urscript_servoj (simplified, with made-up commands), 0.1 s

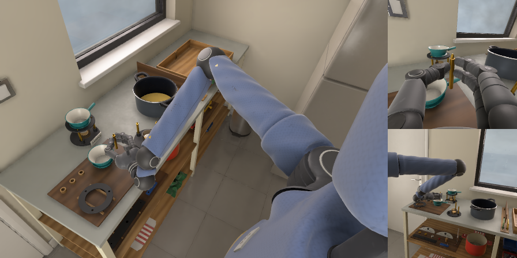R joints 91 33 -130 120 -28 -106 -113, 809 -204 1020, 96 -28 -7, -28 -96 -2, 5, tips 0 -15 176, 15 12 178, -15 13 177. Torso joints 788. Base. Camera 178 181 1825, 36 -59 -72, -80 -59 8
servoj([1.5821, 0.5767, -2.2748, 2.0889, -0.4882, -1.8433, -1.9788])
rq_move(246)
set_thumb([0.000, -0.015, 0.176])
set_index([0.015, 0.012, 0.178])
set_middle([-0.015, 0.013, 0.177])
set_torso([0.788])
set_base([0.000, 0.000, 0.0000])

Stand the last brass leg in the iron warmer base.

servoj([1.6059, 0.6296, -2.3231, 2.1256, -0.6353, -1.8528, -1.8107])
rq_move(255)
set_thumb([0.000, 0.010, 0.162])
set_index([0.015, -0.007, 0.169])
set_middle([-0.015, -0.007, 0.168])
set_torso([0.786])
